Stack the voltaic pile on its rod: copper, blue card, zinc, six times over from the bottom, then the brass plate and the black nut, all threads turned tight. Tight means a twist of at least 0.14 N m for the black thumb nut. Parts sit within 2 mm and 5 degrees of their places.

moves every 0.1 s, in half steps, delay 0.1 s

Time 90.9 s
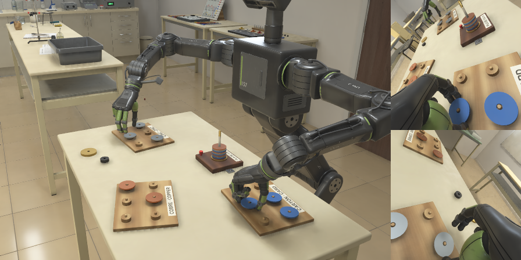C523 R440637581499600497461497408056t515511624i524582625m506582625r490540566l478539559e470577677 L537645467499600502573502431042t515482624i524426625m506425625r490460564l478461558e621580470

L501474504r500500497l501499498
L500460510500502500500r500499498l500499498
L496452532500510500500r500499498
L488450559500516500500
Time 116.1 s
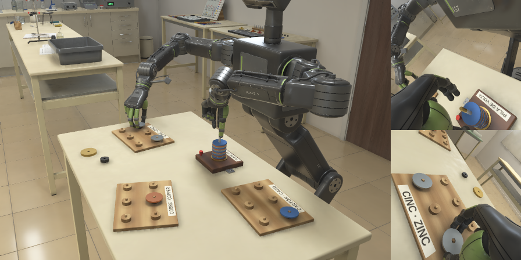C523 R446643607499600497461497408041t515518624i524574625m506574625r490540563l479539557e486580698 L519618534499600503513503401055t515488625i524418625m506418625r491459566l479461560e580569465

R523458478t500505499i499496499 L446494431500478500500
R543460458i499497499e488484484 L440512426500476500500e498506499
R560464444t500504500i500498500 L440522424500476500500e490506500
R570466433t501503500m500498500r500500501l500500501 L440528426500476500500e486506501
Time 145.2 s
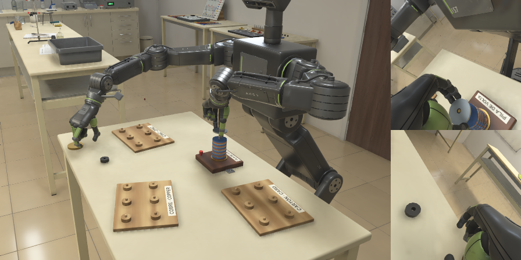C523 R407642554500600501445501416034t515513614i515580615m506543571r490540563l479539557e462583636 L520621536500600503512503401041t515483624i523426625m507427625r490459561l479460554e579570465

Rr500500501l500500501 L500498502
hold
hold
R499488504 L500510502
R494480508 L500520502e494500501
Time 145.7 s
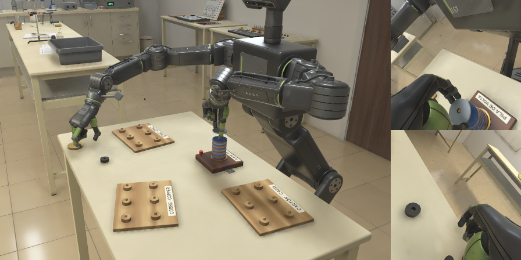C523 R407642554501600501446501416037t515511614i515582614m506544574r490540566l478539559e462583636 L520621536500600503512503401041t515483624i523426625m507427625r490459561l479460554e579570465

R479484522 L502524501
R462496538 L502522501t501496500i500502500m499502500r500499499
R451508551 L501516504t500499500i500501500m500501500r500500499
R447510552 L500506502t500501500i500499500m500499500r500501500
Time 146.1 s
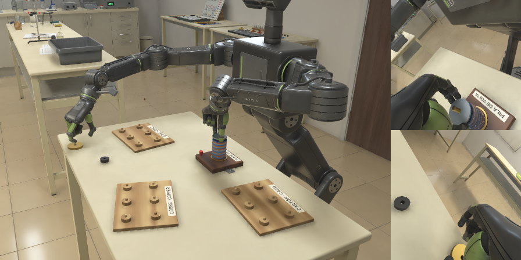C523 R400640559500600501445501416037t515511614i515582614m506544574r490540566l478539559e462583637 L520627536500600503512503401042t515483624i523426625m506427626r490459560l479460554e578571465

R457510544 L500500502t500503500i500497500m501497500r500501501
R472504530 L502496501t500505500i500494500m500494500
R489502515 L502476501t500506500i500494500m500492500r500500502l500500502
R500498506 L504454499t500503500l500501504
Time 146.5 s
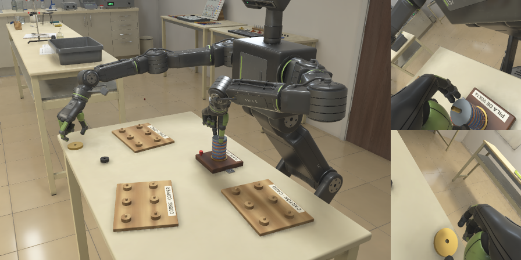C523 R391642567501600500446501416037t515511614i515582614m506544574r490540566l478539559e462586634 L520627536500600503512503401050t515487624i523421625m507422626r490460561l479460554e578572465

L511438487i500498500m500497500r500500502
L523436469t500499500r500500502
L537458443r500500502l500500502
L551484422498500500500r500500502e585512495
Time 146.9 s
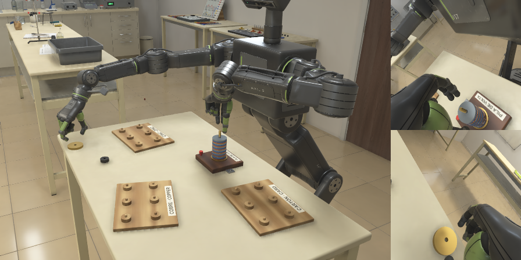C523 R391642568500600500446501416037t515511614i515582614m506544574r490540566l478539559e462586634 L523614531499600503512503401055t515489624i524419625m507418626r491460564l478461558e583569465

L557500414r500500502e593518500
L558504411498500499500l501500500e584522506
L557504414e579520511
L557504414
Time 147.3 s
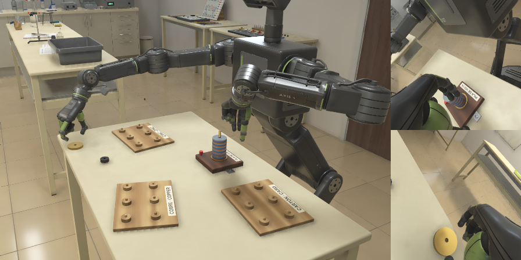C523 R391642567500600500446501416037t515511614i515582614m506544574r490540566l478539559e462586634 L536614512499600502512502401055t515488624i524419625m507418626r491460566l479461559e603573465

L555504414
L557504414498500499500
L556504412
L556504412
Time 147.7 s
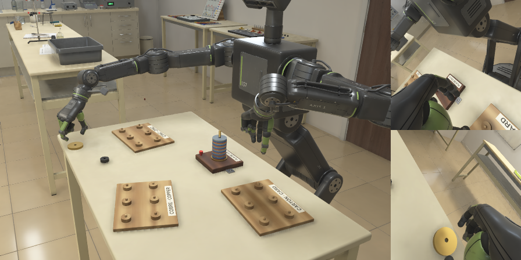C523 R391642567500600500445501416037t515511614i515582614m506544574r490540566l478539559e462586634 L548615493499600502512502401055t515488624i524419625m507418626r491460566l479461559e619577469

L557504414
L555504414496500499500
L555504414
L555504414
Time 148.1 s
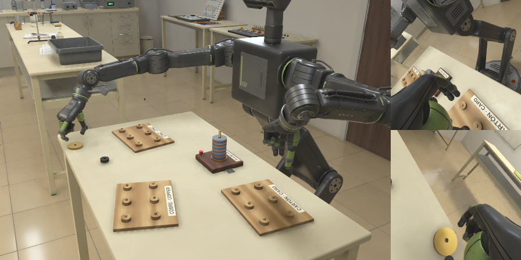C523 R391642567500600501446501416037t515511614i515582614m506544574r490540566l478539559e462586634 L561617474499600501512501401055t515488624i524419625m507418626r491460566l479461559e627579473

L555502414
L552502419
L541502434
L526502456498502499500
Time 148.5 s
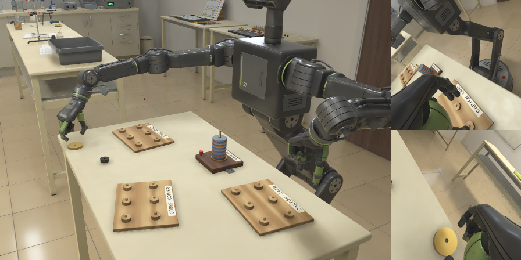C523 R391642567500600501445501416037t515511614i515582614m506544574r490540566l478539559e462587634 L573618456499600501513502401055t515488624i524419625m507418626r491460566l479461559e629580474

L513500478
hold
hold
hold
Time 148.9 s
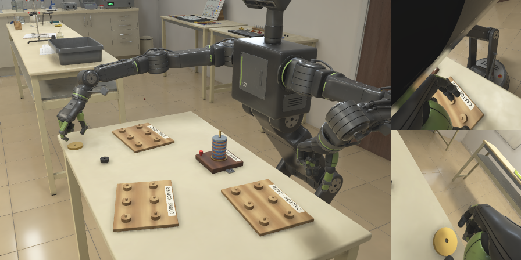C523 R391642567500600501445501416037t515511614i515582614m506544574r490540566l478539559e462587634 L575618451500600501512501401055t515488624i524419625m507418626r491460566l479461559e628579473

R500508500500494500500
R500520498500488500500
R503528495500486500500
R501532498500486500500
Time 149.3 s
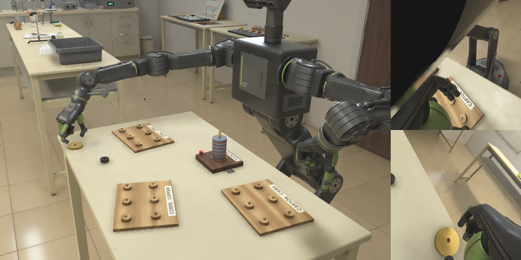C523 R391645567500600501450501413037t515511614i515582614m506544574r490540566l478539559e463588631 L575618451500600500512500401055t515488624i524419625m507418626r491460566l479461559e628579473

R502532500
R502532501t500504495i501495494
R503522503t501505493
R503520503t501505495i501496495
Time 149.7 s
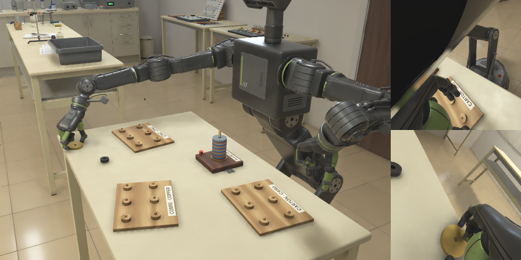C523 R391651566500600500455500411034t515513610i515579611m506544574r490540566l478539559e464592624 L575618451500600500512500401055t515488624i524419625m507418626r491460566l479461559e628579473

R500518502t500501502i500498501
R502520501t500506503i501492501m500500497r500501498l501500498
Rt500513501i501487499r500500497
Rt501516500i502486497m500500497r500500497l501501497
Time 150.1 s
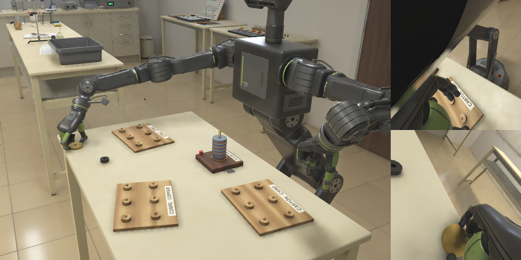C523 R391652566499600500454500411032t515514608i516578609m506544573r490541565l479539558e465593622 L576618451500600500512500401055t515488624i524419625m507418626r491460566l479461559e628579473

Rt501516497i502486495m500500497r500500497
Rt502516497m500500497r500500497l501500498
Rm500500497r500500497l500500498
hold
R501514504m500500497r500501497l500500498
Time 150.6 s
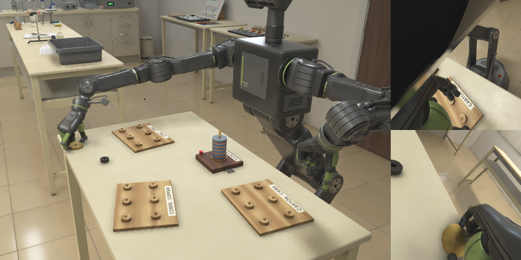C523 R391652566500600500454500411030t515515607i516577608m506544568r490540560l479540555e465593622 L576618451500600500512500401055t515488624i524419625m507418626r491460566l479461559e628579473

R501508504
R501502504m500500497r500501498l500501498
R501496504
R501492504m500501498r499501498
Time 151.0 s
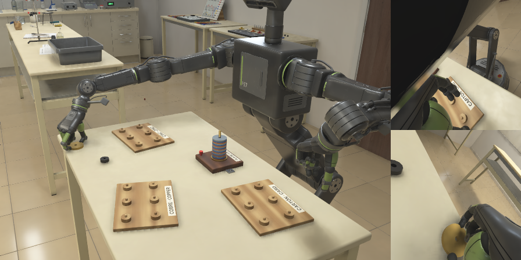C523 R391652566500600501455501411030t515515608i516577608m506544565r490541558l479540552e465592623 L575618451500600500512500401055t515488624i524419625m507418626r491460566l479461559e628579473

R501486504
R501484504m500501498r500501499l500501499 L503498503
R501482504
R503484503
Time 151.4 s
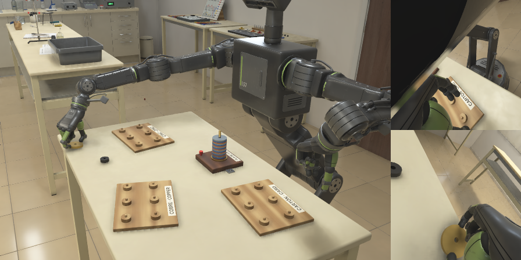C523 R391650566500600501455501411030t515515609i516576608m506545563r490542556l478541551e464592625 L575618451500600500512500401055t515488624i524419625m507418626r491460566l479461559e628579473

R502480501
R502476501
R502476501
R503484503
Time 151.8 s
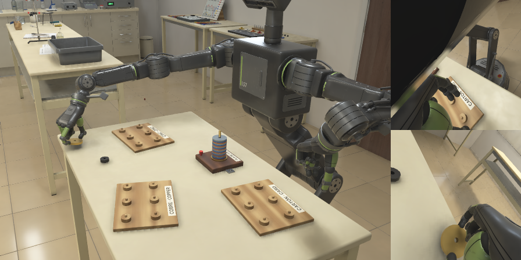C523 R391646566500600501455501411030t515515609i516576608m506545562r490542556l478542551e463590627 L575618451500600500512500401055t515488624i524419625m507418626r491460566l479461559e628579473

hold
hold
hold
R502504501
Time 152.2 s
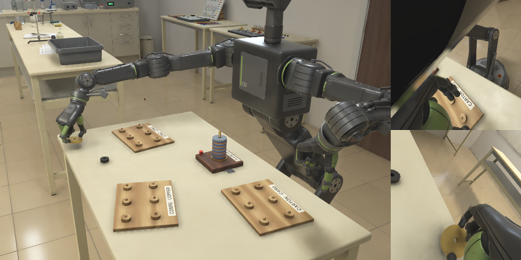C523 R391645566500600501455501411030t515515609i516576608m506545562r490542556l478542551e463589628 L575618451500600500512500401055t515488624i524419625m507418626r491460566l479461559e628579473

R502510501
R501514504
R501514504
R502514501
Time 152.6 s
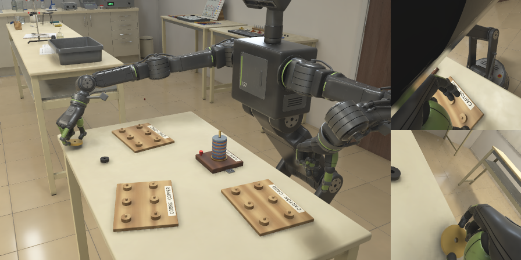C523 R391648566500600501455501411030t515515609i516576608m506545562r490542556l478542551e464591627 L575618451500600500512500401055t515488624i524419625m507418626r491460566l479461559e628579473

R502512501t501512497i501491498
Rt500504499i500497499
Rt500499502i500501500
Rt499497505i500503501
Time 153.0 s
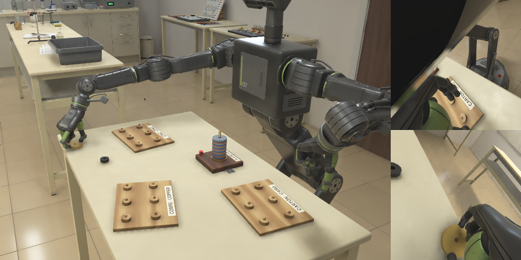C523 R391650566500600500455500411031t515515609i516576608m506545562r490542556l478542551e464592625 L575618451500600500512500401055t515488624i524419625m507418626r491460566l479461559e628579473

R503500503t499495509i499505504
Rt500494509i499508509m500499505r500500503l500499501
Rt500496505m500498507r500499504l501498505
Rt501494502m500499509r500498507l500499504
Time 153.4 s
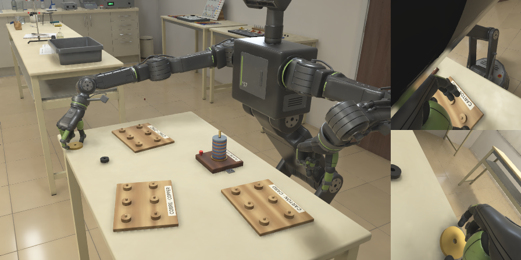C523 R391649565500600500455500411036t513513618i515584615m506544565r490542558l478541552e464592625 L575618451500600500512500401055t515488624i524419625m507418626r491460566l479461559e628579473

Rt501493501i500500501m500500506l500499503
R501508506t501492501m500500504r500499505l500500502
R502506508m500500502r500500502
R502504508t501493500m500500502r500500502l501500502
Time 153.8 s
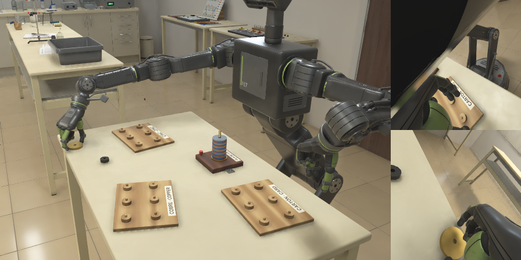C523 R391649565500600501455501411039t513510619i515585617m506543573r490540565l478540556e464591624 L575618451500600500512500401055t515488624i524419625m507418626r491460566l479461559e628579473

R501500506
R501488506t501497499l500500502
R501474504
R500466502t501503498
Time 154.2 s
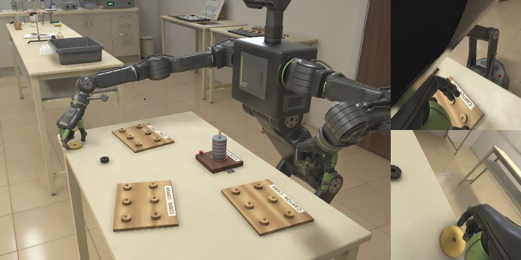C523 R391648566500600501455501411045t515505618i515585617m506543574r490540566l479540558e464591626 L575618451500600500511500401055t515488624i524419625m507418626r491460566l479461559e628579473

R502468501t500504498
R503480503l501499501e497484503
hold
hold
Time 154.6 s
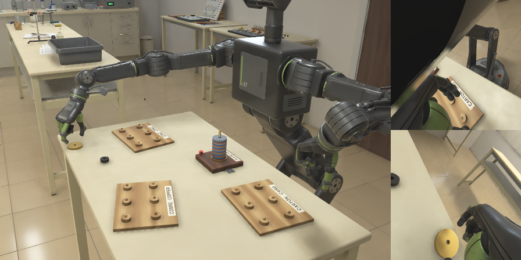C523 R391643566500600501455501411041t515509616i515585617m506543574r490540566l479539560e463588628 L575618451500600500512500401055t515488624i524419625m507418626r491460566l479461559e628579473

hold
hold
R503494505t500502497i500498497
R505492511t500504500i500496500m500500499l500500499
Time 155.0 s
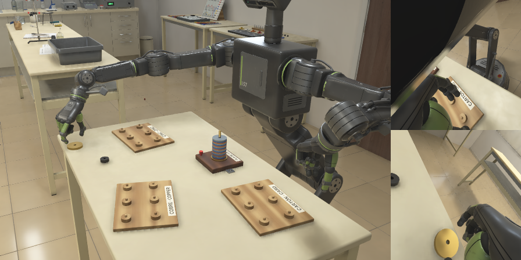C523 R391643566500600501455501411040t515509616i515585617m506543574r490540566l479539560e463587628 L575618451500600500512500401055t515488624i524419625m507418626r491460566l479461559e628579473

Rt500501498i500498498m500501500
Rm500501500
Rm500500501
Ri500501499l500500501
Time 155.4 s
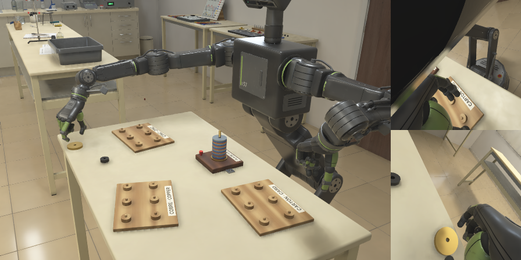C523 R391642567500600501455501411037t515511614i515582615m506544574r490540566l479539559e463587631 L575618451500600500512500401055t515488624i524419625m507418626r491460566l479461559e628579473

R500500502
R500510500
R500524498
R499532496
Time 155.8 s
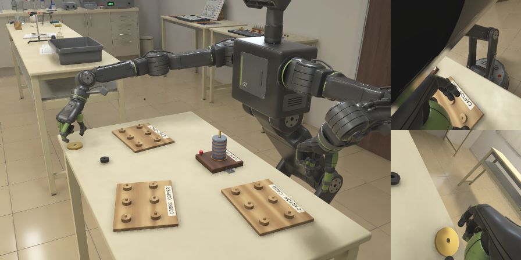C523 R391644567500600501455501411038t515511613i515583614m506544575r490540566l479539560e463588629 L575618451500600500512500401055t515488624i524419625m507418626r491460566l479461559e628579473

R499534496
R500530500
R503526503t501504495i501495494
R503520503t501505494i501495494
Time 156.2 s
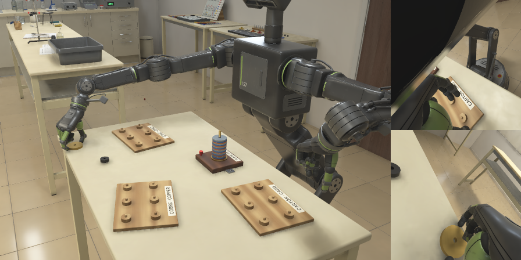C523 R390650566500600500455500411038t515511613i515583614m506544575r490540566l479539560e464591623 L575618451500600500512500401055t515488624i524419625m507418626r491460566l479461559e628579473

R503522503t501505495i501495495
R500520502t501500500i500499499
R502522501t501505501i501494499m500500498r500500499l500500499
Rt500511500i501489498m500500497r500500497l501500497
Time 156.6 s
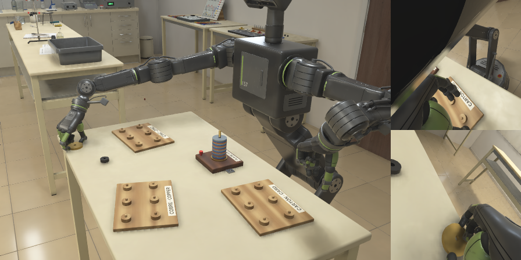C523 R390652566500600500454500411031t516515607i516579608m506544575r490540566l479539560e466592619 L575618451500600500511500401055t515488624i524419625m507418626r491460566l479461559e628579473

Rt501515499i502485496m500500497
R501522504m500500497r500500497l501500497
Rt502516496i502485495m500500497r500500497l500500497
Rm500500497
